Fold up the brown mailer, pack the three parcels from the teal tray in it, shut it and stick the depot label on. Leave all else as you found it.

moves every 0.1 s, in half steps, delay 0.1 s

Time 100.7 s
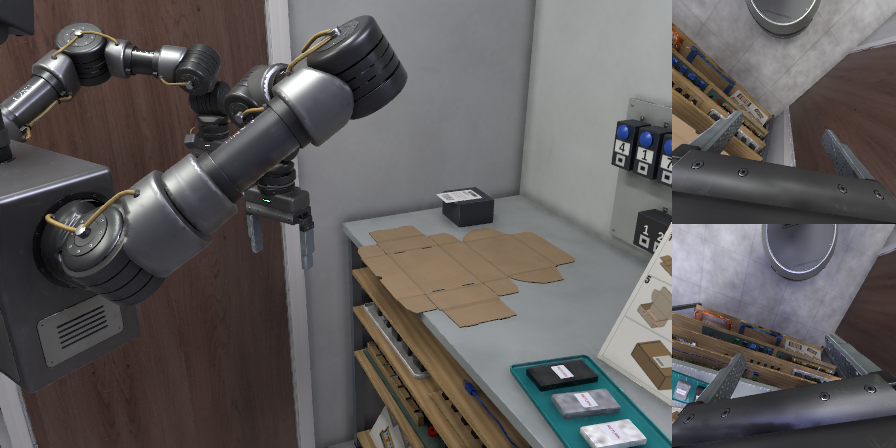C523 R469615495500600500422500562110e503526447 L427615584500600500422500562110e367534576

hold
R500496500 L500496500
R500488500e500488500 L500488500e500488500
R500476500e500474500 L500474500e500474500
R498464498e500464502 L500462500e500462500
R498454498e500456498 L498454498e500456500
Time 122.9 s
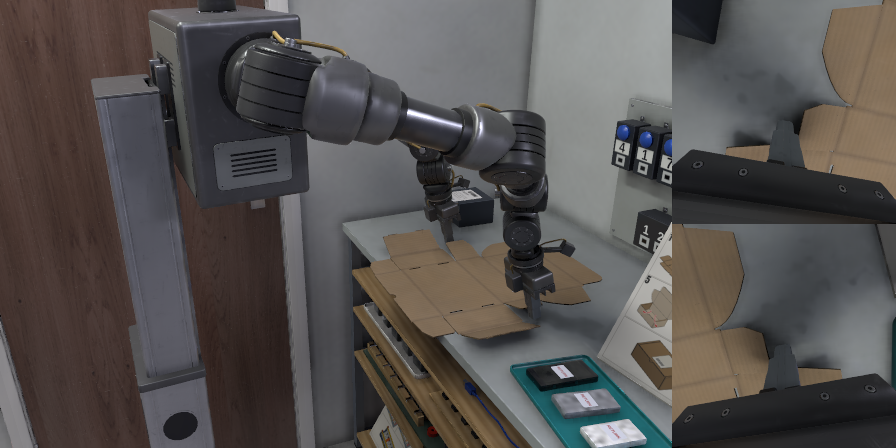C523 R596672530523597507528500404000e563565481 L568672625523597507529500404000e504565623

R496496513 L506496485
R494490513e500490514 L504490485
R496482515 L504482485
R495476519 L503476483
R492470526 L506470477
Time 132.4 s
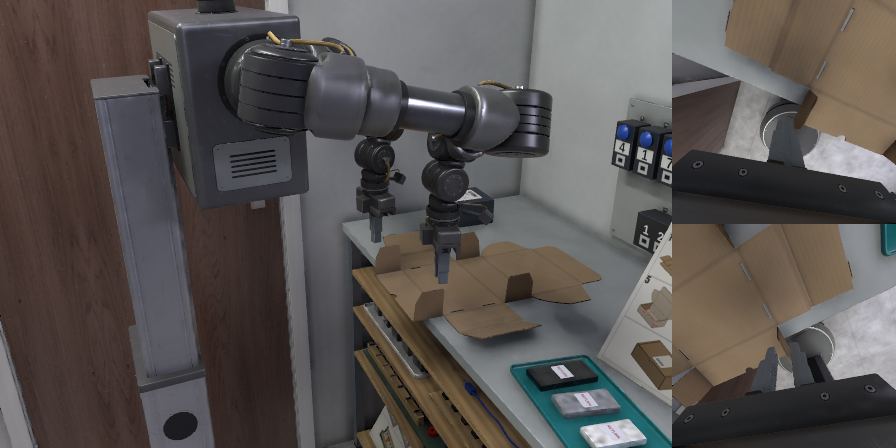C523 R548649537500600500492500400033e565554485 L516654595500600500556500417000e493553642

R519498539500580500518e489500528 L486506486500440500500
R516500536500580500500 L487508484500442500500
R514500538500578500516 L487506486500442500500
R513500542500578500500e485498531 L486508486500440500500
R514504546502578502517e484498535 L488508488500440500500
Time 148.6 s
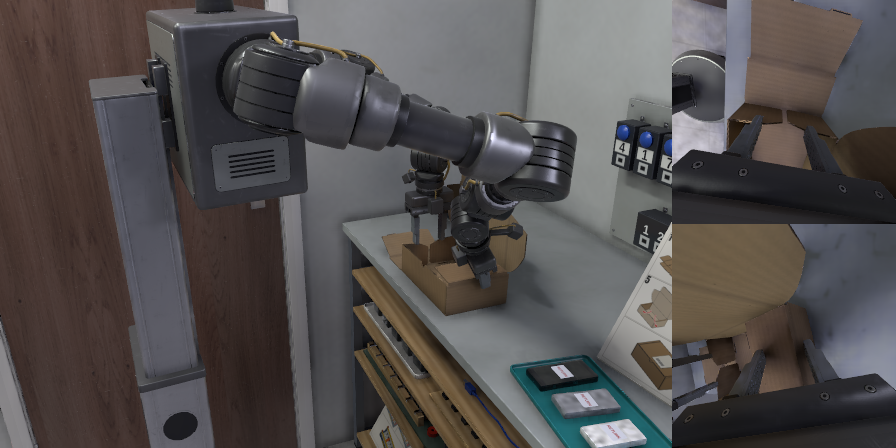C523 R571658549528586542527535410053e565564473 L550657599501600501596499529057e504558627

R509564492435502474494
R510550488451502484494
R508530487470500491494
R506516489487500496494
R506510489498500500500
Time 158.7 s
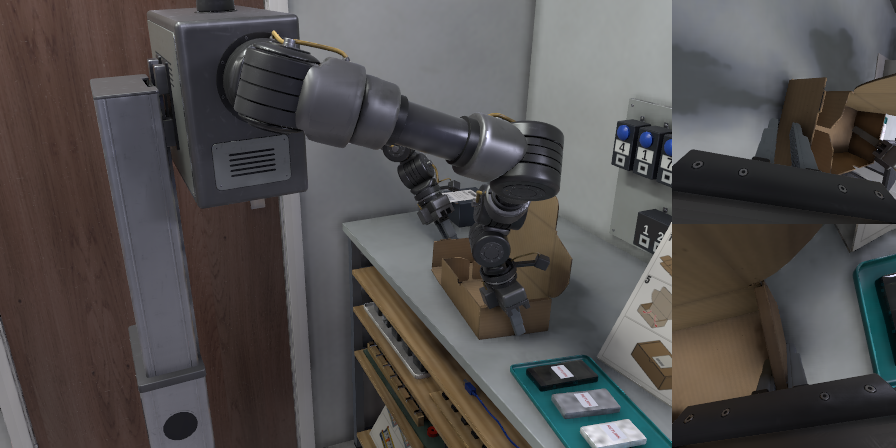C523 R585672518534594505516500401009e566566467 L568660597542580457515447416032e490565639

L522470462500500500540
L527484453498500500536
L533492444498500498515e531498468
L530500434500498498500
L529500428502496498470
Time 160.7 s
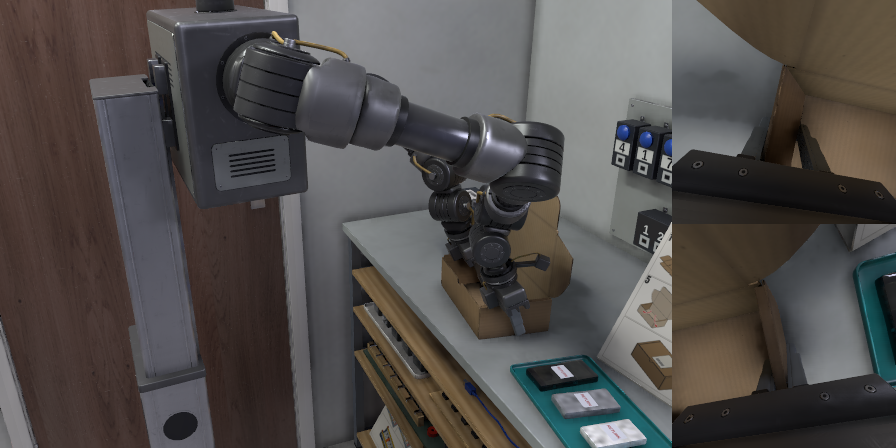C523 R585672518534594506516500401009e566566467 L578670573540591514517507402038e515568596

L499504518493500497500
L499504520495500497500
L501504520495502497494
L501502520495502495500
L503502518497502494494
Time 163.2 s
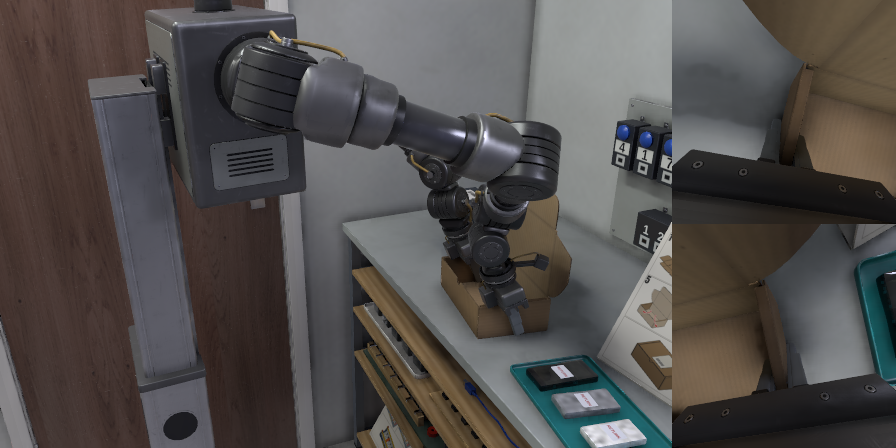C523 R584672519534594506516500401009e565566468 L577672576537592508518501402010e513569600

hold
L508538499
hold
R504508497500496498519 L510528498502502488490
R504502497 L510508498e494498515
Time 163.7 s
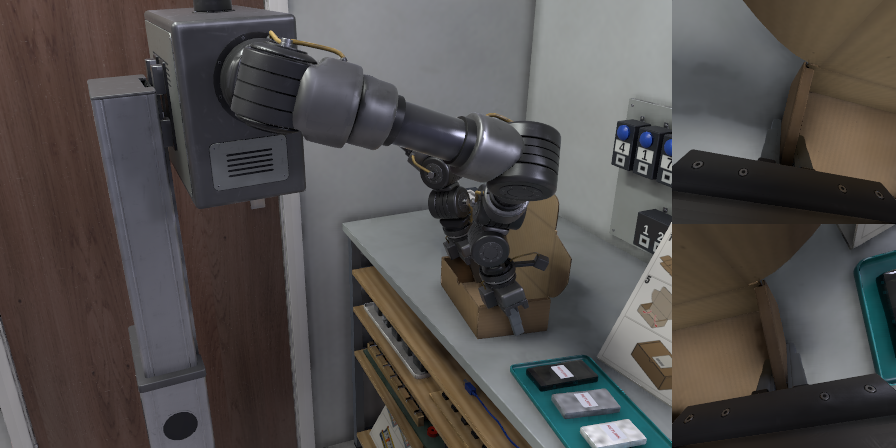C523 R584672519534594506516500401009e565566467 L577672576536593507518501402010e513569600

R508476499501498496523 L510494498500502486518e498490523
R512432502503498491500 L508492499
R513400496502498489511 L504474499503500491520
R515392479501498492500 L498432500
R516410451500500498508 L498404502496492499506
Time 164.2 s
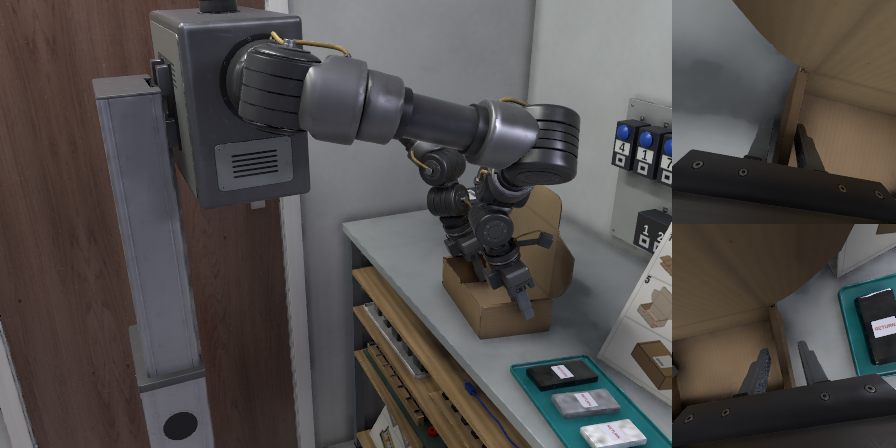C523 R587654516539592507517500401038e570555461 L578665575540591507517500402029e514563605

R517444420499498504500e512446417 L496412501487476506500
R517470398497498509509e506456400 L492440501476460516508
R517482386498498511500 L490464500469446521500
R516492388498498511507 L488484500466440526508
R514506392498498511500 L486492500466438526500
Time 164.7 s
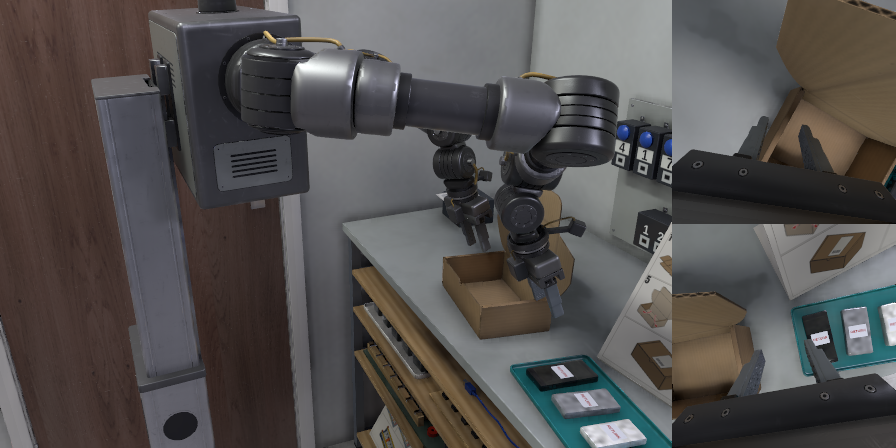C523 R592645491533594506519500402062e570544436 L576650576526597500553485417051e514556610

R510536415498498511500 L486496500465440524507
R506576452 L488496502465440524500
R503582483 L488498502464440526508
R502550498 L490498502464440526500
L490498500465440524508
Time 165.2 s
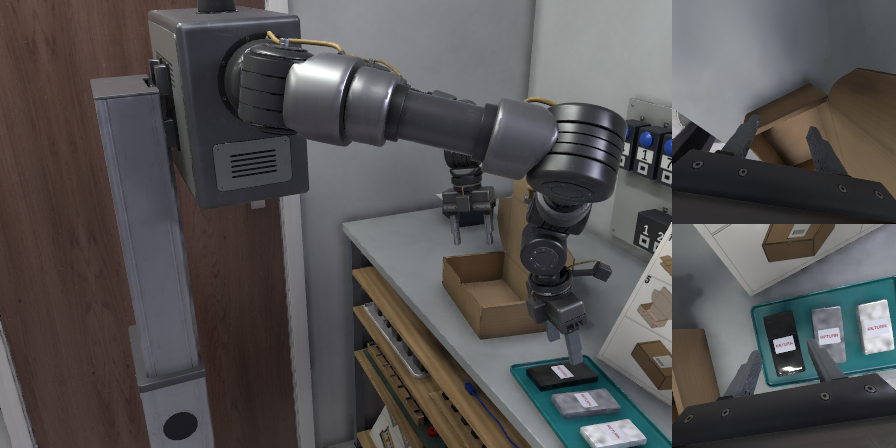C523 R594659479528596505520500402062e567552427 L572649576509597477592483464066e512561611

R498500500 L491496495465440524500
L492504489467444524506
L495518483469448521500
L499524480476460516500
L502514489489480508500
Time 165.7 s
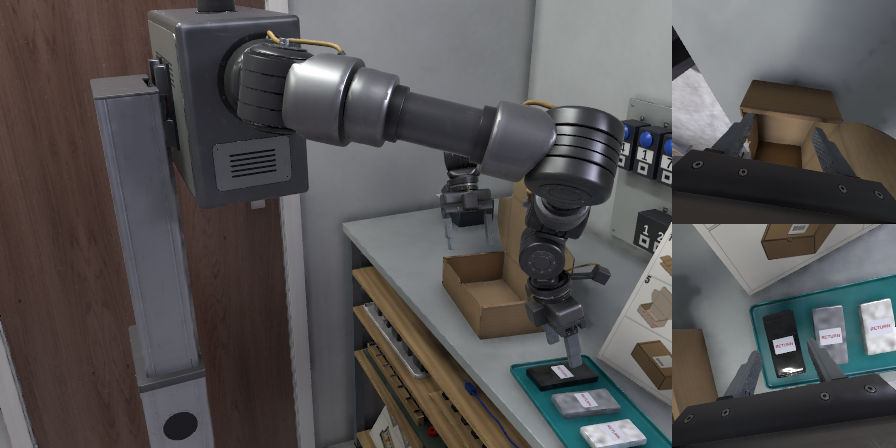C523 R593659479529596505520500402062e567552427 L571652573507589455599499515080e509568612

hold
hold
hold
hold
hold
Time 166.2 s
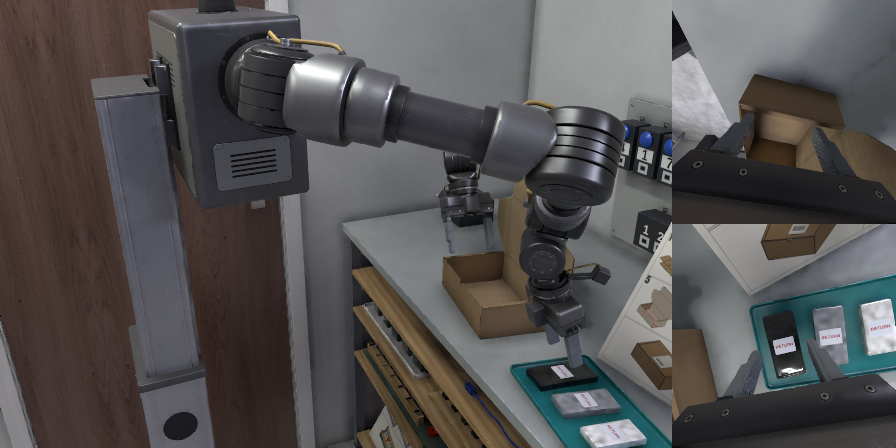C523 R593659479529596505520500402062e567552427 L571652572508588454598500517080e509569611

L498500500
hold
hold
hold
R500516502500500500503e502506510 L506508499498502500500
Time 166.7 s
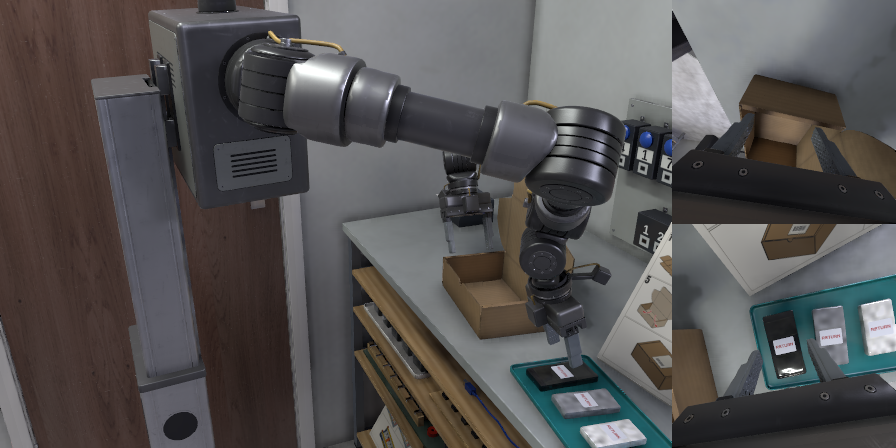C523 R593659479529596505520500402062e567552427 L571652572508588454599500517080e509569612

R500534502e500516514 L512516498
R498542502 L510516496500502500500
R498542500 L504514499
R500540502
R500538502
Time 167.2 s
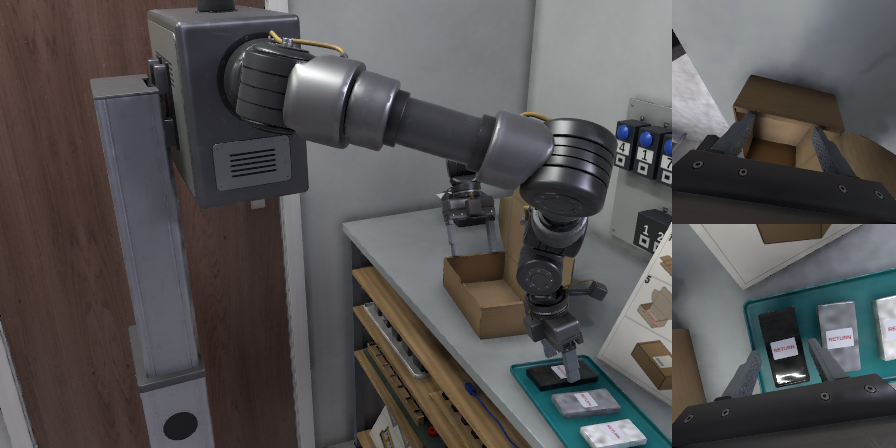C523 R593669479529596505520500402065e566558431 L573654572508588453599500516080e511568606

R502526502
hold
hold
R502500502500500500497
hold
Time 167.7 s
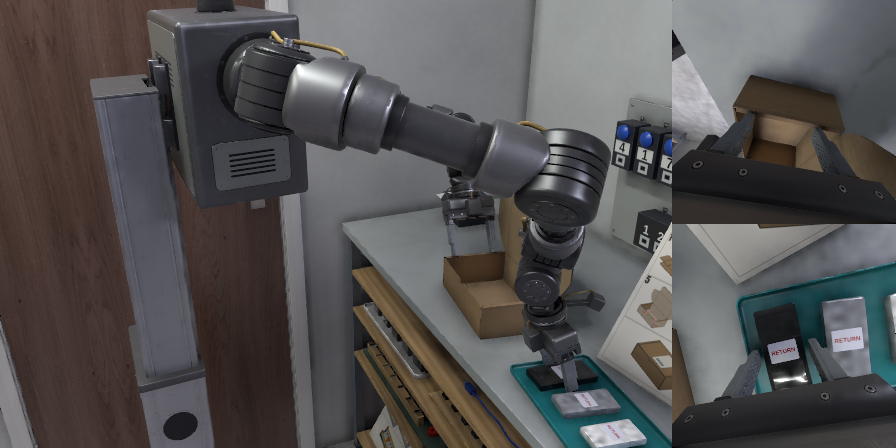C523 R593672479529596505520500402065e566560432 L573654572507588453599500516080e511568606

hold
R502502502500500500497
hold
R500502500500500500497
hold
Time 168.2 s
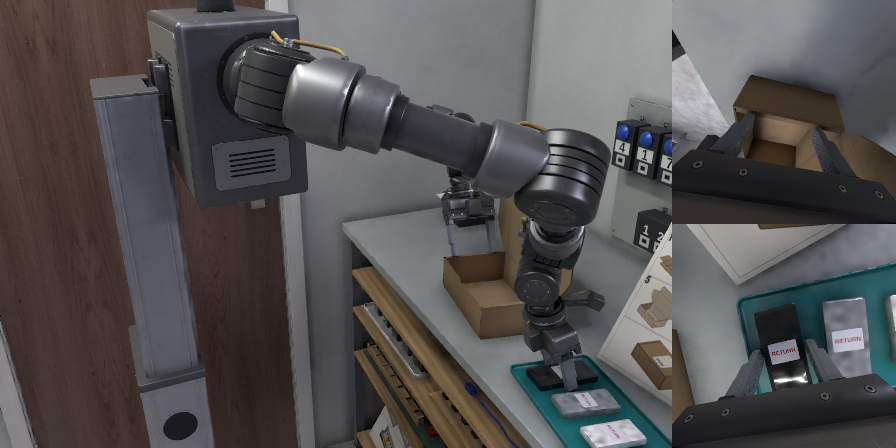C523 R593672479529596506520500402056e566560432 L573654572507588453599500516080e511568606

R502500500500500500497
hold
R502500502500500502497
R502502502
R502502502500500500500
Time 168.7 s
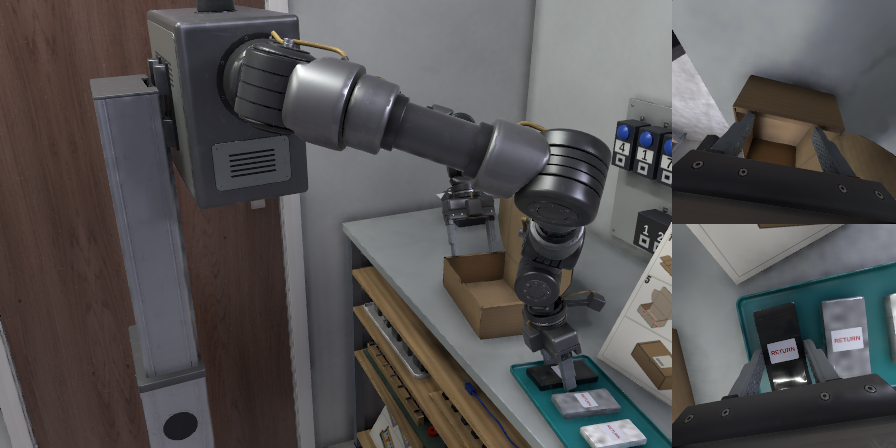C523 R593672479528596506520500402054e566560432 L573654572507588453599500516080e511568606

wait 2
R502500502
hold
R502498502
R502486500
R502468500
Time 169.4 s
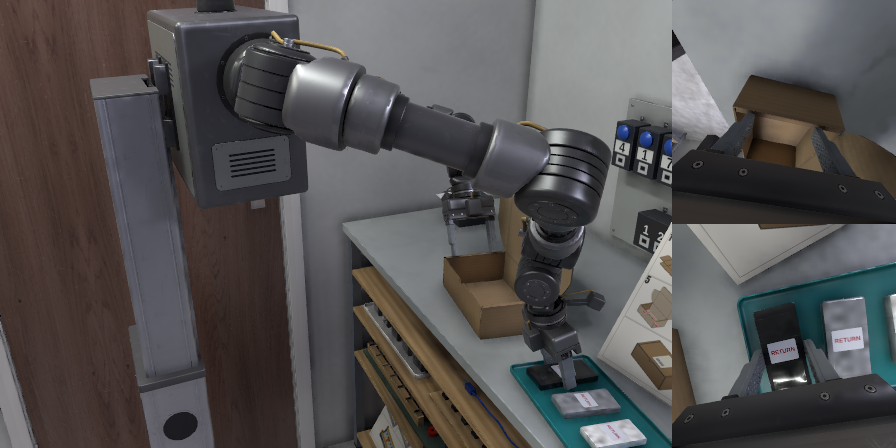C523 R593670479529596506520500402054e566560431 L573654572507588453599500516080e511568606

R502434502
R501404506e511432482
R498394525
R494408548
R485442580
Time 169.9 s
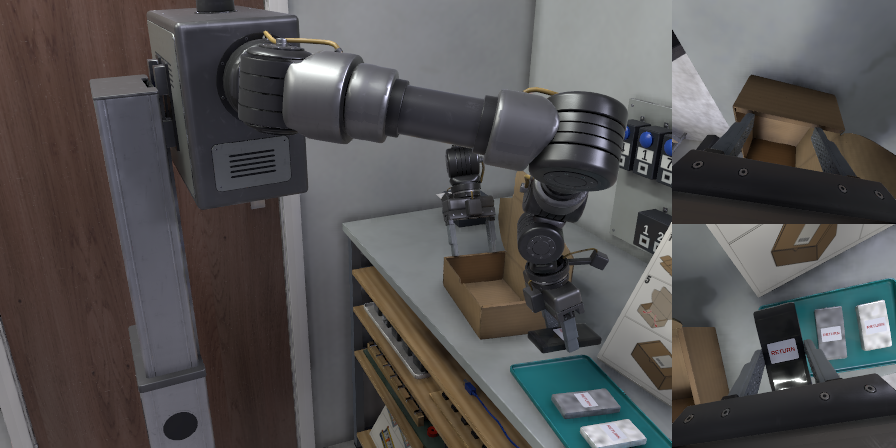C523 R592648484529595506520500402054e569545430 L573654572507588453599500516080e511569606

R481474603498502500500
R477494615498504500500
R476500613e509506614
R476502613500502502500e501508613
R478502613500502500500e494506612
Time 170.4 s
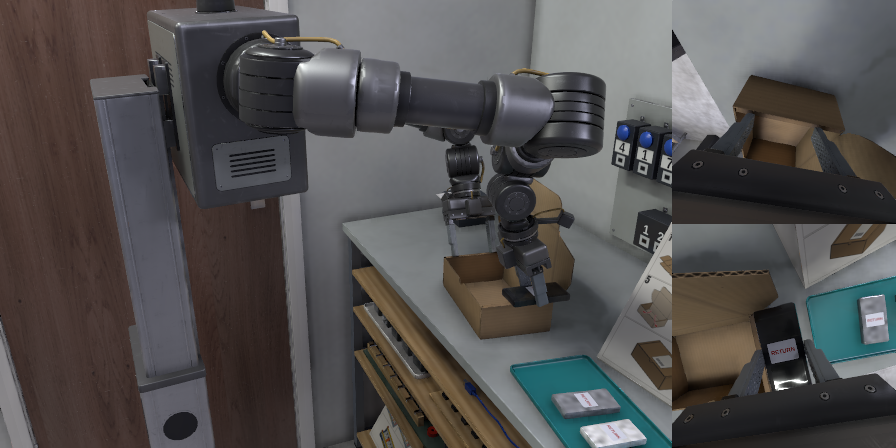C523 R586645512529596505518500402054e572546457 L573654572507588453599500516080e511568606

R476502613500504500500
R479500607
R485500569
R496502523
hold
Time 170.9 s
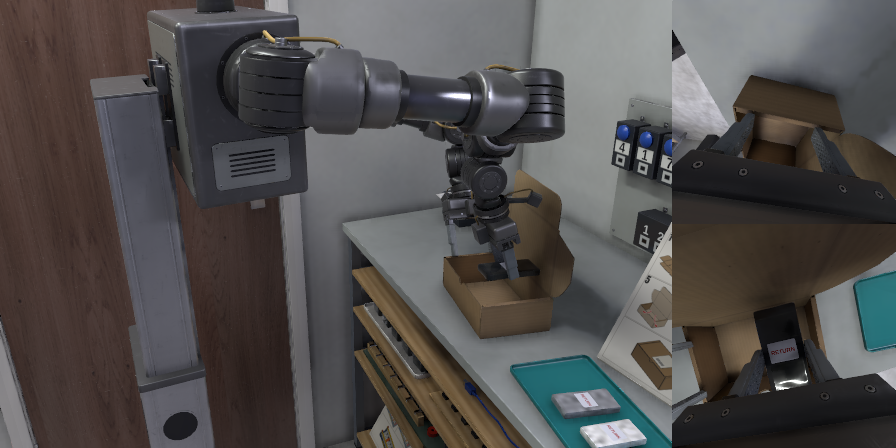C523 R581645533529596504516499401054e568548478 L573654572508588453599500516080e511569606

hold
hold
hold
R505502503
hold
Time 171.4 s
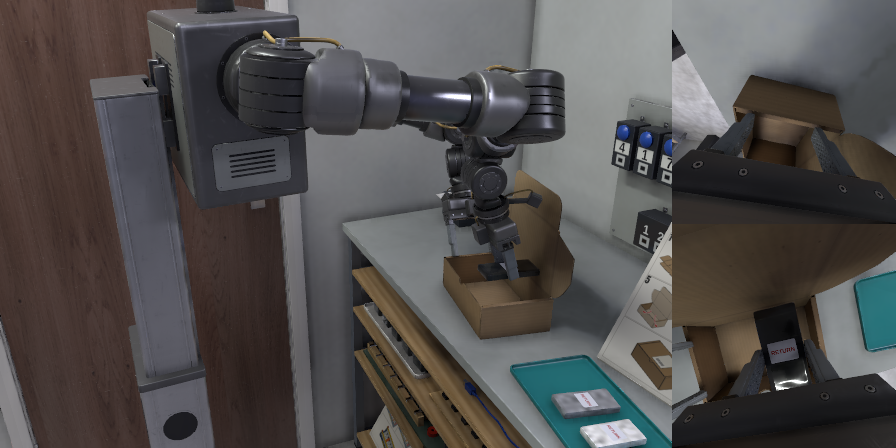C523 R581645533529596504516500401054e568548478 L573654572507588453599500516080e511569606

R504502501
hold
hold
hold
R502544502
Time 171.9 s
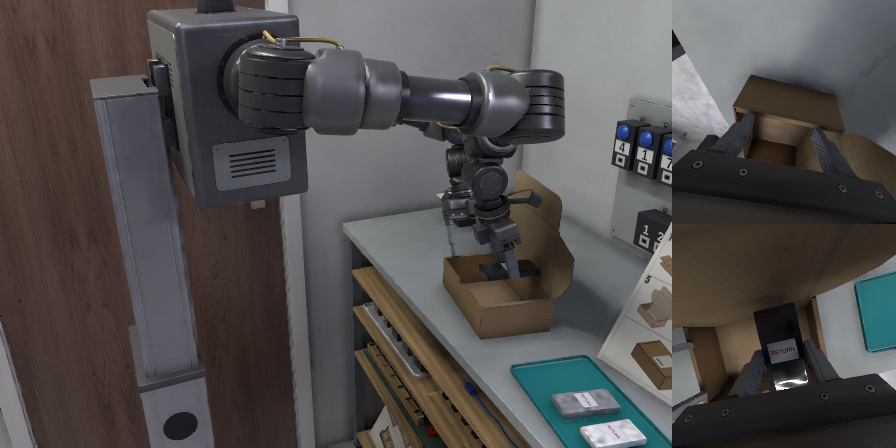C523 R581645533529596504516500401054e568548478 L573654572507588453599500516080e511569606

R502588500
R502608500
R502600502
R502572500
R500542500
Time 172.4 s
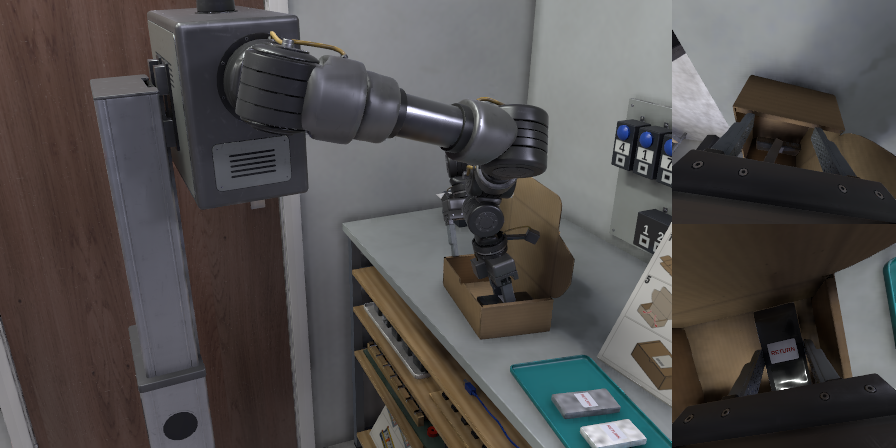C523 R581668533529596504516499401054e563564481 L573654572507588453599500516080e511569606

R502524500
R502520500500500500511
R502514500
hold
R502502502
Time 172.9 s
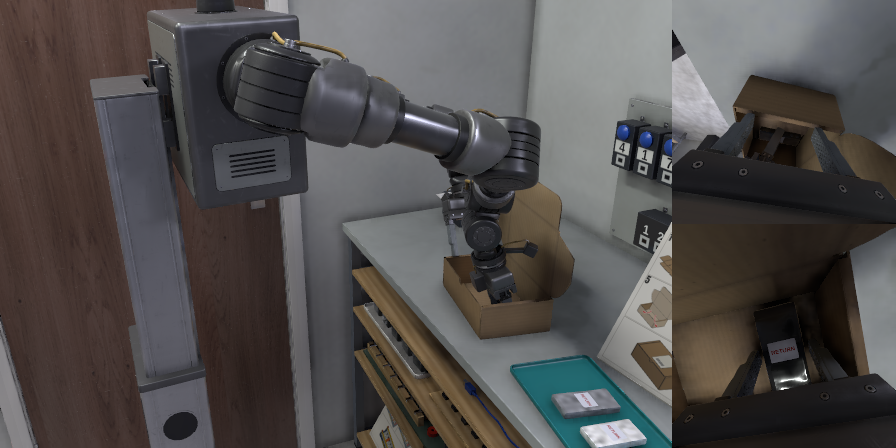C523 R581672533529596504516500401065e562567481 L573654572507588453599500516080e511569606

hold
R502500502
R502492502
R502458502e515464491
R502422502e524440486
R502400502e526428486
R504400497e523430482
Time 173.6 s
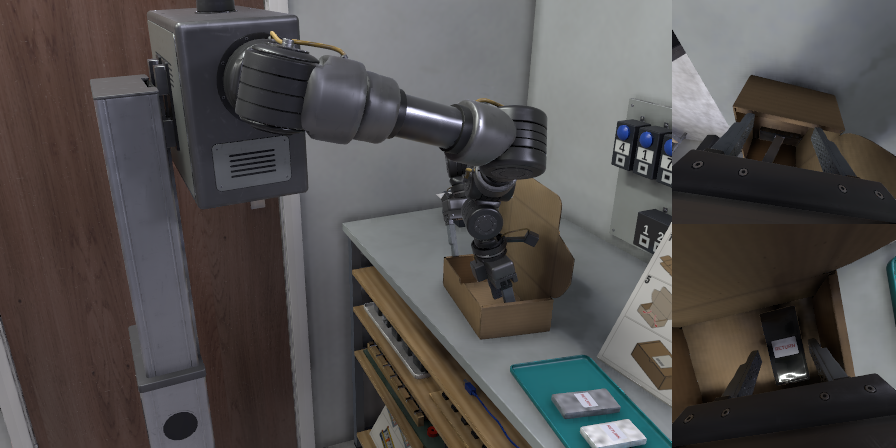C523 R581661533529596505516500401065e566557479 L573654572507588453599500516080e511569606

R510416464e525440453
R515440422e527450416
R523466393500502502500e523462395
R527488382500502502497
R527502384500502500500
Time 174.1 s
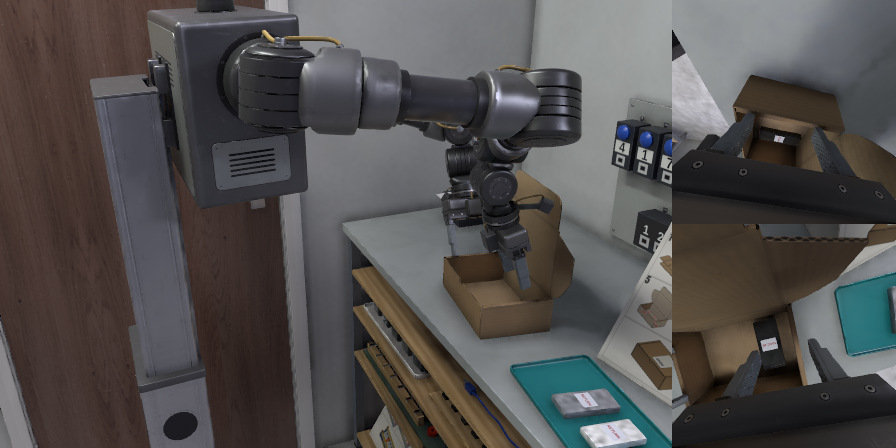C523 R584644516529596505515500401065e572545458 L573654572507588453599500516080e511569606

R527504384500502500500
R525504384
R527504382498502500500
R527504384498504500500e479488396
R527504384500504500497e471488401
